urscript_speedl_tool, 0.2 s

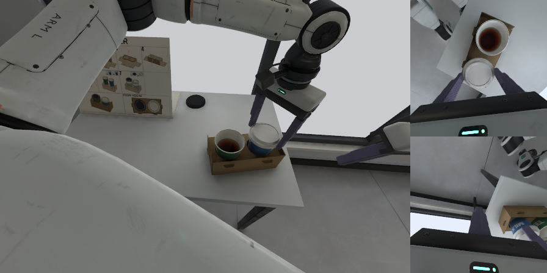R 379 360 202, -14 96 24, -99 -13 -5, 0. L 179 339 281, 0 100 0, -59 0 81, 94. Base. Head 30 52. Camera 471, 0 79 62, 100 0 0

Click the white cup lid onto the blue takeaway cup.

speedl(in_tool([0.000, 0.000, 0.000, 0.00, 0.00, 0.00]), a=5) # right
rq_move(255) # right
speedl(in_tool([-0.001, 0.000, 0.031, 0.00, 0.00, 0.00]), a=5) # left
rq_move(88) # left
set_base([0.000, 0.000, 0.00])
set_head([0.00, 0.00])
